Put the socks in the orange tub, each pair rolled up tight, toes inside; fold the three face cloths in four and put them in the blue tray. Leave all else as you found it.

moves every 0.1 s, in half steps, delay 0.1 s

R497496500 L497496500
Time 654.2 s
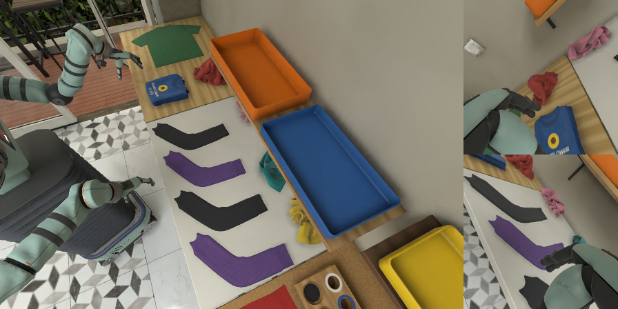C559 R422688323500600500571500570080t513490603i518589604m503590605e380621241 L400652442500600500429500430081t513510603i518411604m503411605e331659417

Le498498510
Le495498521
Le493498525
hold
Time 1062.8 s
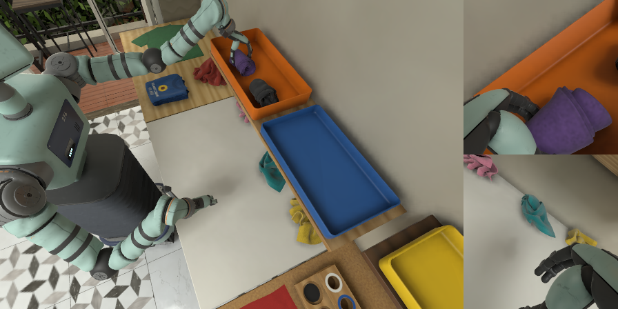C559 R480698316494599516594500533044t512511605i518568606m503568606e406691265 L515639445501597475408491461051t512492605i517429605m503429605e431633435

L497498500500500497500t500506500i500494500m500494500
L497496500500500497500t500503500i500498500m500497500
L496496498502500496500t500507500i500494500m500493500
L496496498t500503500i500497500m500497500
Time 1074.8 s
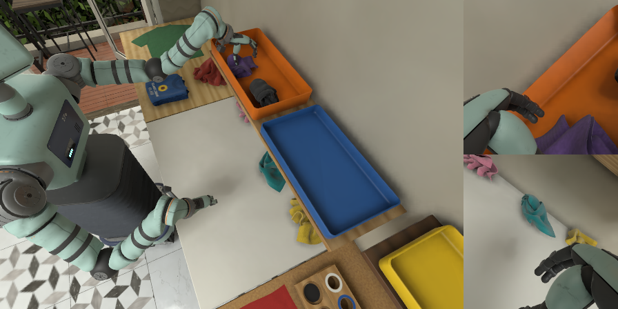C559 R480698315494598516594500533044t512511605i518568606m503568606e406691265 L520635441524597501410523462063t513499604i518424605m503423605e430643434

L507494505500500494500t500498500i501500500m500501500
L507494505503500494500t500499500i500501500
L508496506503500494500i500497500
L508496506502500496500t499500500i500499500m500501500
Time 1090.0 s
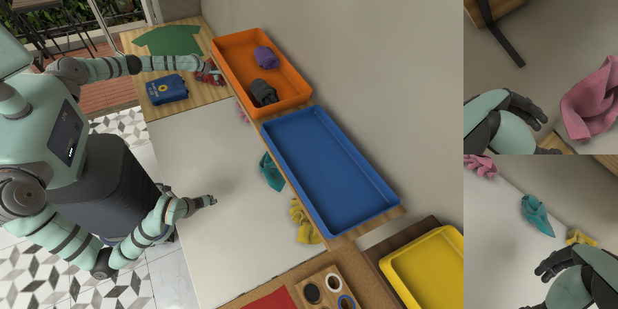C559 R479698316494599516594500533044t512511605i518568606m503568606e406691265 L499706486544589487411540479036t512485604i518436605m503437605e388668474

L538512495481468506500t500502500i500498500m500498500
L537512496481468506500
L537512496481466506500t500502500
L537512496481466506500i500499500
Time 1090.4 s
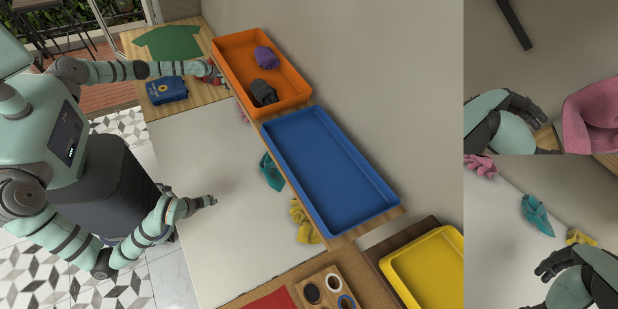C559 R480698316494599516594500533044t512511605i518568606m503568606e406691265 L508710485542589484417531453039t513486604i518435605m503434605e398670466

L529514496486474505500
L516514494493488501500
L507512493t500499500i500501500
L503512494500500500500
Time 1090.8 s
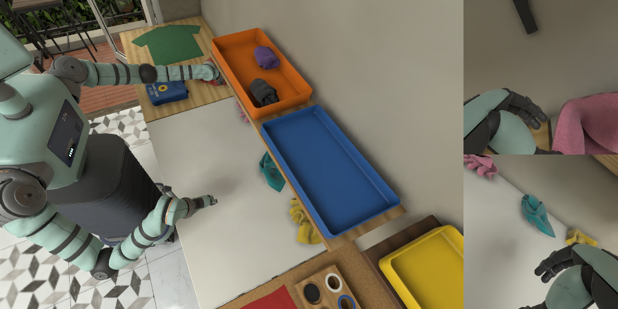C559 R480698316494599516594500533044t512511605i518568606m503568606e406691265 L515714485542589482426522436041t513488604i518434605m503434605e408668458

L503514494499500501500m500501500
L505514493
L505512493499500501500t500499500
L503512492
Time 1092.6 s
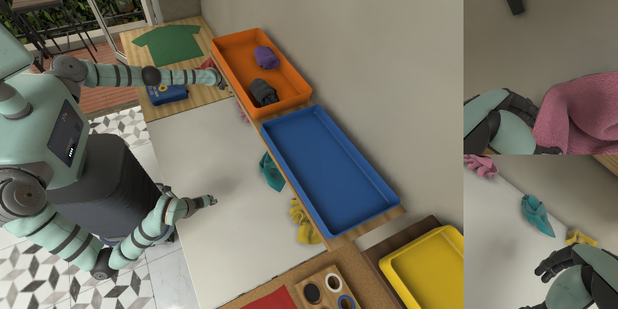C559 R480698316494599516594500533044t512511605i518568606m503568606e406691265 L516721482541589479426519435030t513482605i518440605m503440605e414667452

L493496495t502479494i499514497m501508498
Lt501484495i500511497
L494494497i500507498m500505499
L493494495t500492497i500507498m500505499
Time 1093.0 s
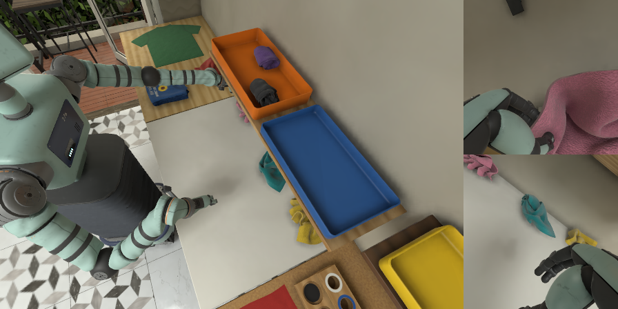C559 R480698316494599516594500533044t512511605i518568606m503568606e406691265 L516721482541589479426519435004t514465600i517451603m504446603e413668453

L493494495501500499500
L494496497t500491497i500508498m500503500
L494496497i500509497m500503500
Lt500490497m500503500
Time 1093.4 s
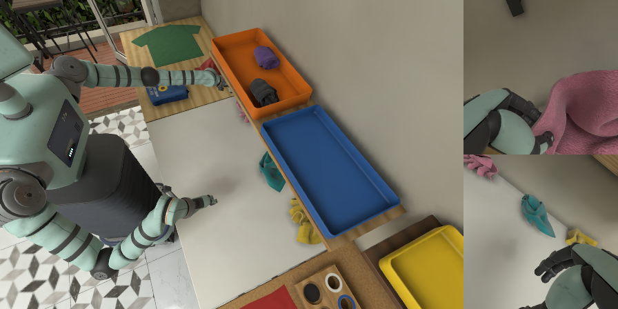C559 R480698316494599516594500533044t512511605i518568606m503568606e406691265 L515721481541589480426520435001t514464601i517451603m504451603e411669454

L493494495t500489496i499511497m500504499
Lt500489496
L496496496501500499500i499512496m500504499
Lt501487495i500512495m500504499
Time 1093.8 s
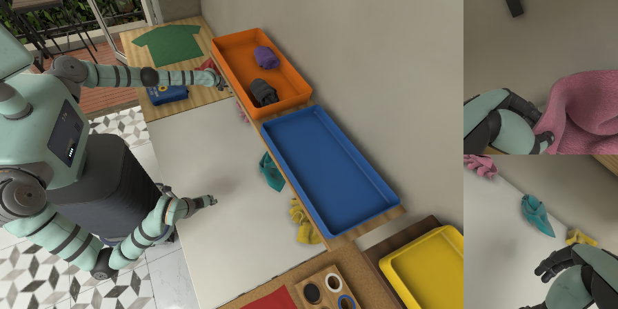C559 R480698316494599516594500533044t512511605i518568606m503568606e406691265 L515721481541589480426520435000t514464602i517451605m504452603e410670455

Li500513495m500504499
hold
Lt500486494m500504499
hold
Li498514495
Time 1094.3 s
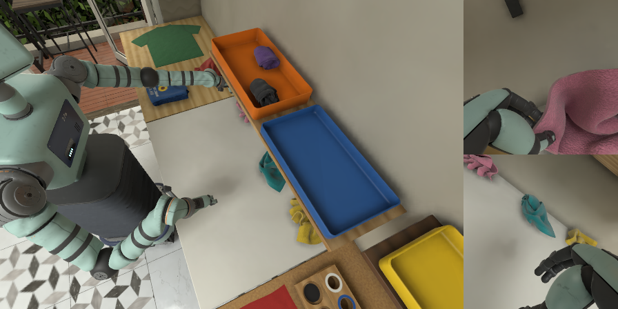C559 R480698316494599516594500533044t512511605i518568606m503568606e406691265 L515721481542589480426520436000t516464602i519451605m503455603e410670454

hold
Lt500485493m501503498
Li499514494
Lm500503499
L494496497
L492494497
Lt499484493i497514494
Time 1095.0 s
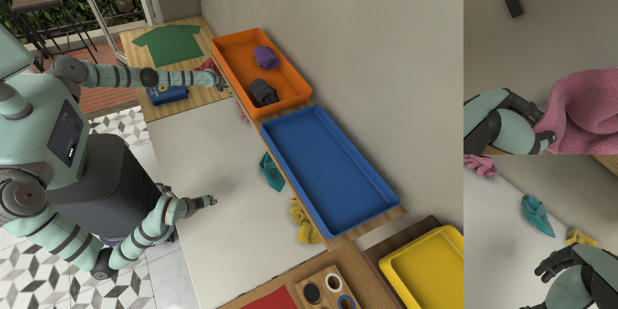C559 R480698316494599516594500533044t512511605i518568606m503568606e406691265 L515721481542589480426520436000t516464603i520452605m503457603e410670455

Lm501503499
hold
Li499515494
L497496497
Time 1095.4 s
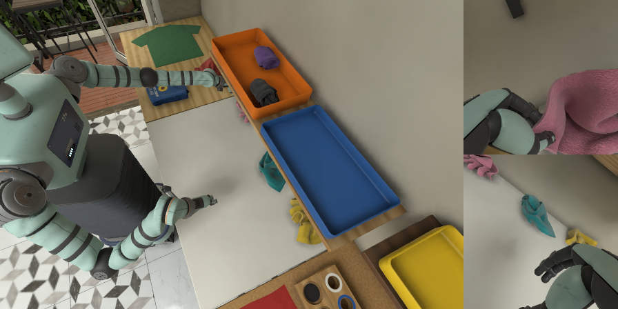C559 R480698316494599516594500533044t512511605i518568606m503568606e406691265 L514721481542589480426520436000t515464603i518451605m504457603e409671455

L490488495t500484493
L480472493
L471460492
L466454493e459508535
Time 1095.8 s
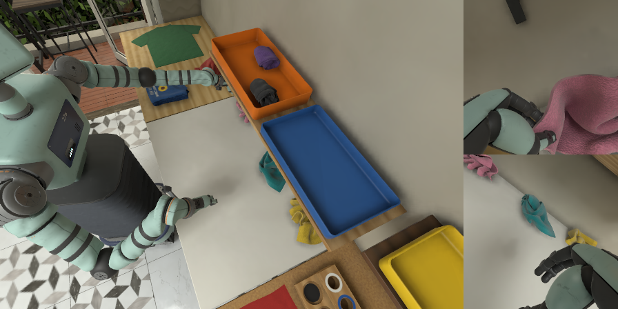C559 R480698316494598516594500533044t512511605i518568606m503568606e406691265 L512717480542589481426520435000t516464603i519452606m504457604e405673458

L464454487499504499500t499483492
L460454480500510497500
L456452475503512497500
L453452475503514497500
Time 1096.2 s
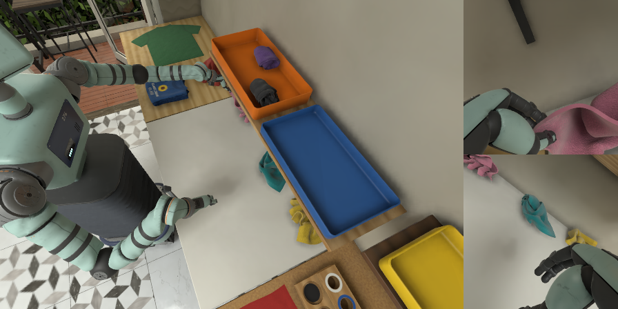C559 R480698316494599516594500533044t512511605i518568606m503568606e406691265 L504708477542588479424522439000t516464603i519451606m504457604e395675466

L463462480502512496500
L482480489
L496492496
hold
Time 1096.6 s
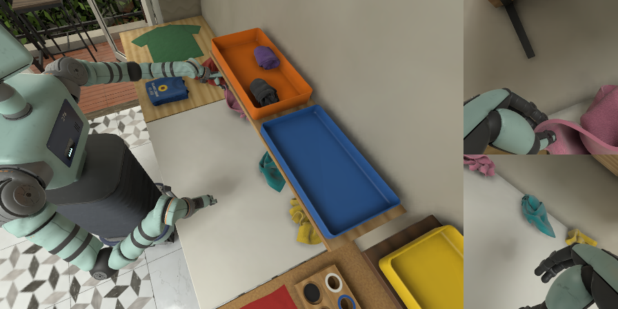C559 R479698316494599516594500533044t512511605i518568606m503568606e406691265 L498702473543588478421524444000t516464603i519451606m504457604e386675471

hold
hold
hold
L499496501
hold
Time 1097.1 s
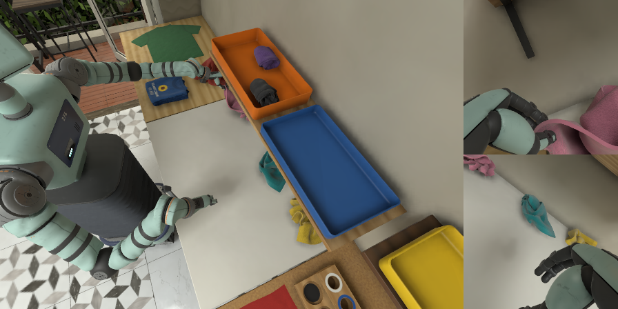C559 R480698316494599516594500533044t512511605i518568606m503568606e406691265 L498702474543588478421524444000t516464603i519451606m504457604e386675471

hold
hold
L474488472501504501500
L450478445501510501500
L441472435503512500500
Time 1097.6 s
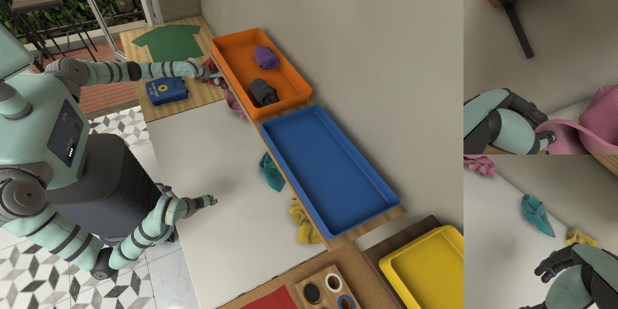C559 R480698316494599516594500533044t512511605i518568606m503568606e406691265 L496701472542588478420524445000t516464603i519451606m504457604e385675471

L439472434504512502500
L442476434503512503500
L442476434503512503500
L442474434503512503500
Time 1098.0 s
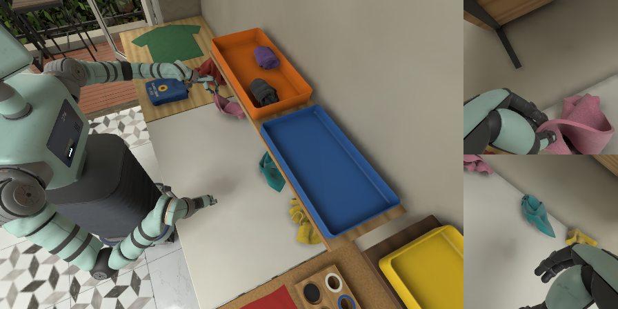C559 R479698316494599516594500533044t512511605i518568606m503568606e406691265 L483696458539589477416525452000t516464603i519451606m504457604e375677474

L444472435503510503500
L455460433503510503500
L466448430506512503500
L471442429506512503500
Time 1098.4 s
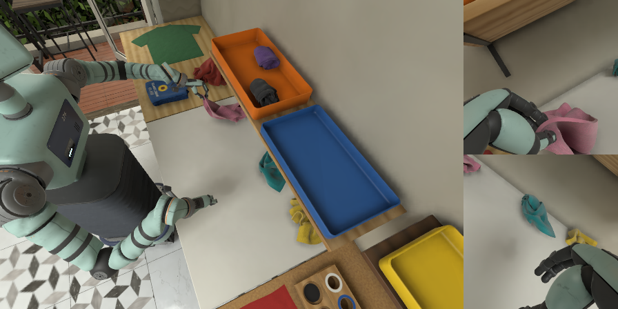C559 R479698316494599516594500533044t512511605i518568606m503568606e406691265 L472690444536590476412524459000t516464603i519451606m504457604e371677476

L472442431506510503500
L474442429506510503500
L472442431506512503500
L472442431506512503500
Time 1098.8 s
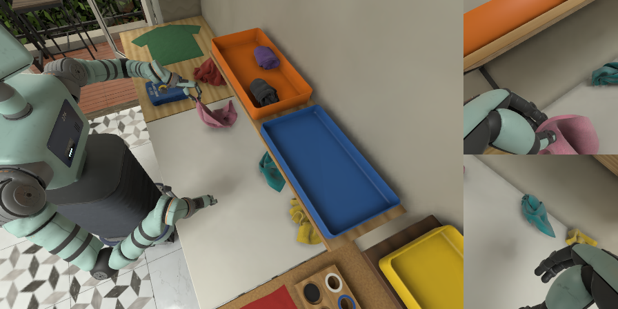C559 R480698316494599516594500533044t512511605i518568606m503568606e406691265 L466678429533592478409525467000t516464603i519452606m504457604e378673476

L475442434506510503500
L482442438506510503500
L490440444503510503500
L494440446503508503500
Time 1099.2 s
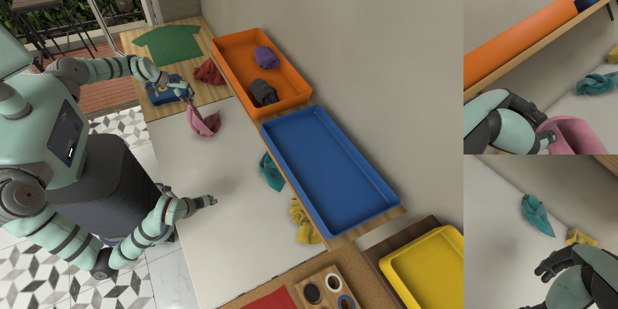C559 R480698316494599516594500533044t512511605i518568606m503568606e406691265 L461666415529594480406524476000t516464603i519452606m504457604e391667473

L494440446504508504500
L494438449504508504500m500503498
L494438449503508503500
L493440447503510503500
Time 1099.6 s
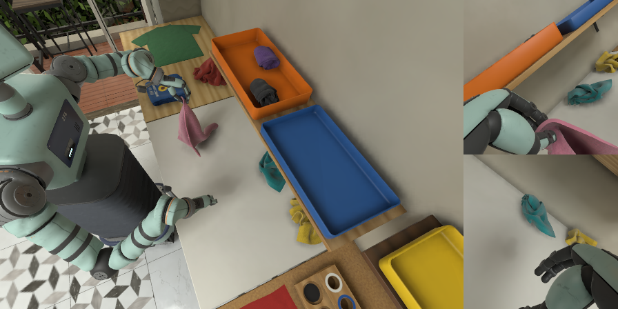C559 R480698316494599516594500533044t512511605i518568606m503568606e406691265 L460654403525595482404522482000t517464603i519452606m504457603e406654469

L493440447503510503500
L495442453503506503500i497515494
L496444460503504500500
L496446463503504500500e530450467
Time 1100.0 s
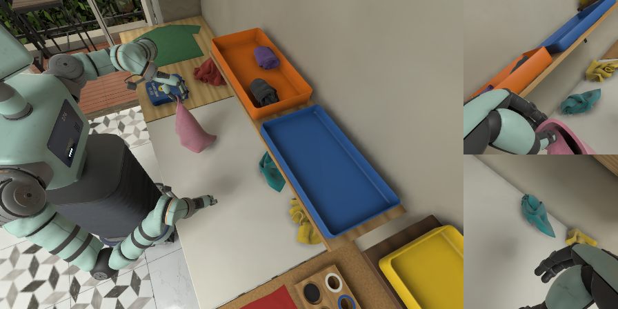C559 R480698316494599516594500533044t512511605i518568606m503568606e406691265 L459642392522596483403520488000t516464603i518452606m504457603e416639462

L497450464503504500500e527456464
L498468480i501516493
L497486494
hold
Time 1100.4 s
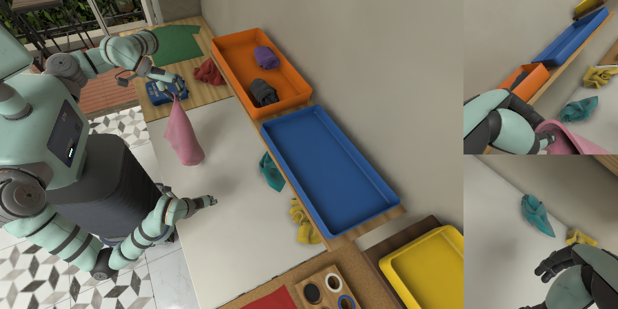C559 R480698315494598516594500533044t512511605i518568606m503568606e406691265 L459632385522596485403521491000t515464603i515451606m504458603e421628457

hold
hold
L497498500
L497500500
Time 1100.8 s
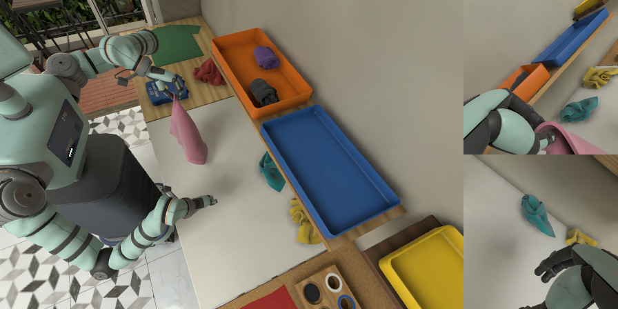C559 R480698316494599516594500533044t512511605i518568606m503568606e406691265 L459632385522596484403521491000t515464603i515451605m504458603e421628457

hold
hold
hold
hold
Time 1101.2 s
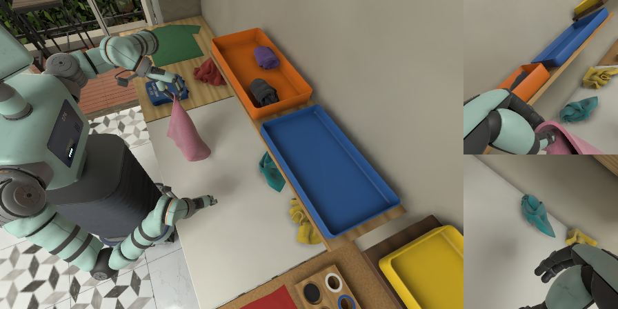C559 R480698315494598516594500533044t512511605i518568606m503568606e406691265 L459632385522596484403521491000t515464603i515451605m504458603e421629457

hold
B501494504
B504484511
B507472519
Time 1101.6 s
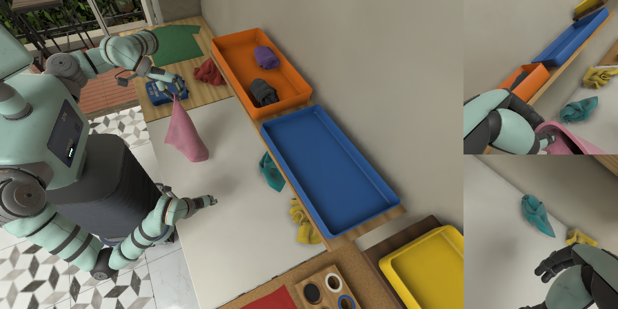C559 R480698316494599516594500533044t512511605i518568606m503568606e407691265 L459632386522596484403521490000t515464603i515451605m504458603e421629456

B509461527
B511451533
B514444538
B515440541
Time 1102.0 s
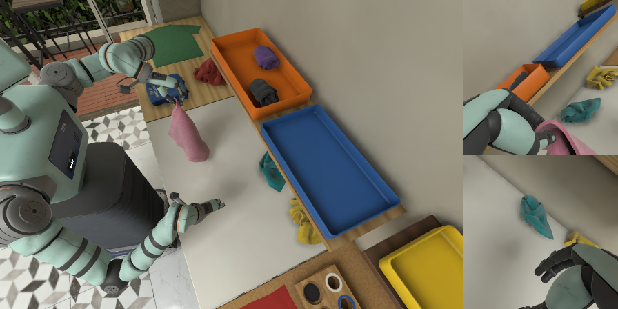C559 R488698310493599516591500540044t512511605i518568606m503568606e419691254 L462633378523596486404521483000t515464603i515451605m504458603e419629445

B515439542
B515441541
B514444538
B512450534
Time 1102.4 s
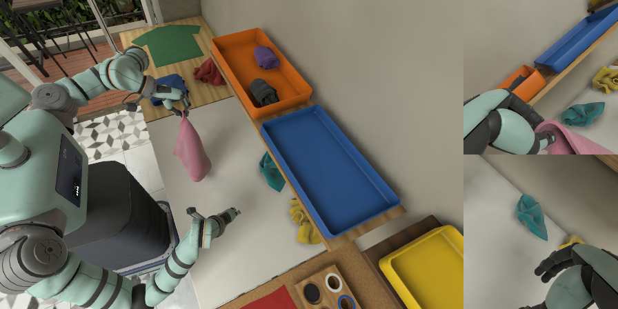C559 R503698302491598515586500552044t512511605i518568606m503568606e441691239 L468632366525596489407521471000t515464603i515451605m504458603e416629429

B510459528
L494498505500500500500 B507469521
B504481513
hold
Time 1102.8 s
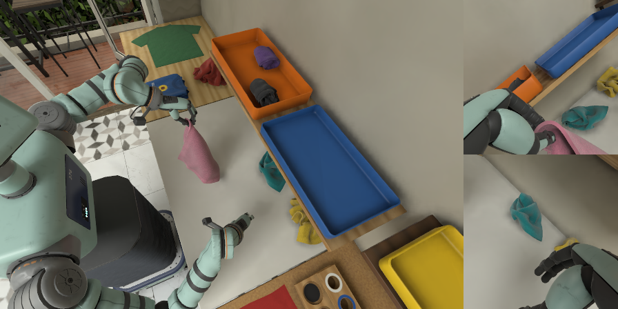C559 R514699298489598514581500559044t512511605i518568606m503568606e458691229 L474633358525596492409521463000t515464603i515451606m504458603e416629417

hold
L491496505
hold
hold
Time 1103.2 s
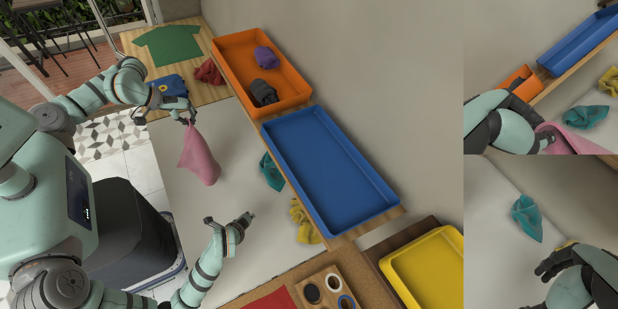C559 R514698299490599514580500560044t512511605i518568606m503568606e459691229 L473633360526596492410521462000t515464603i515451606m504458603e415629416

hold
hold
hold
hold
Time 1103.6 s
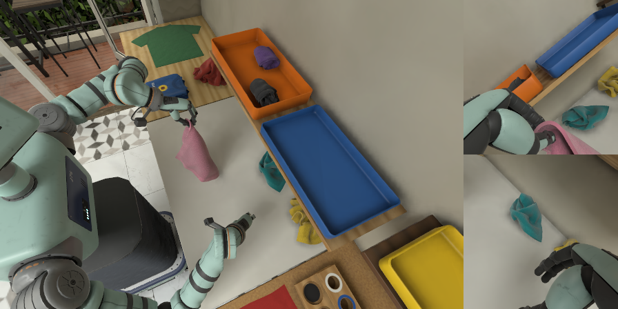C559 R514698298490598514580500560044t512511605i518568606m503568606e459691229 L473633358525596492410521462000t515464603i515451606m504458603e416629415

hold
hold
hold
hold
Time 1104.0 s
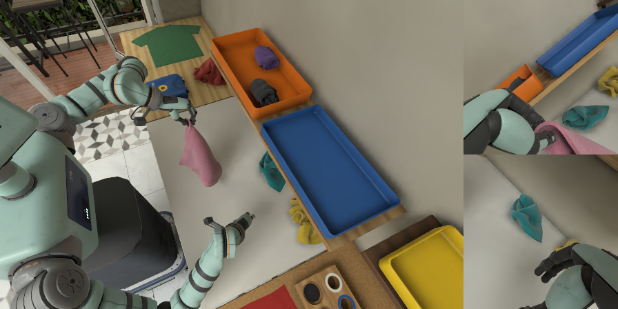C559 R514698298490599514580500560044t512511605i518568606m503568606e459691229 L473633359525596492410521462000t515464603i515451606m504458603e416629416

hold
hold
hold
hold
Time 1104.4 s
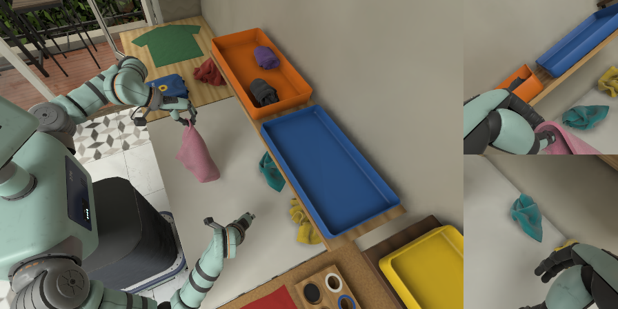C559 R514698298490598514580500560044t512511605i518568606m503568606e459691229 L473633359525596492410521462000t515464603i515451606m504458603e416629416

hold
hold
hold
hold
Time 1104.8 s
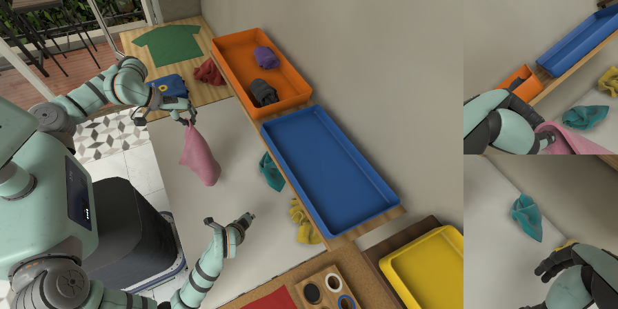C559 R514698298490598514580500560044t512511605i518568606m503568606e459691229 L473633359525596492410521462000t515464603i515451606m504458603e416629416

hold
hold
hold
hold
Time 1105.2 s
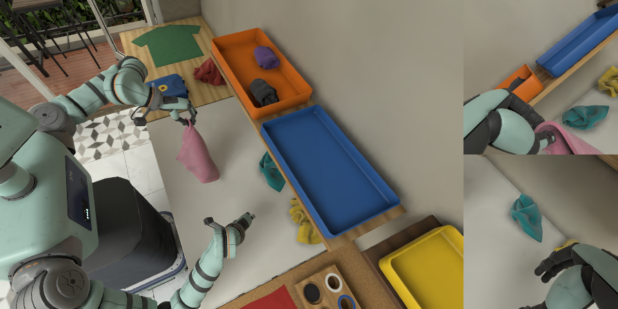C559 R514698298490599514580500560044t512511605i518568606m503568606e459691229 L473633359525596492410521462000t515464603i515451606m504458603e416629416

hold
hold
hold
hold
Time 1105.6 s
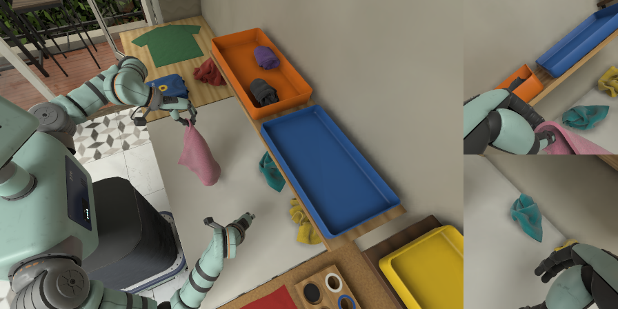C559 R514698298490598514580500560044t512511605i518568606m503568606e459691229 L473633359525596492410521462000t515464603i515451606m504458603e416629416

hold
hold
hold
hold
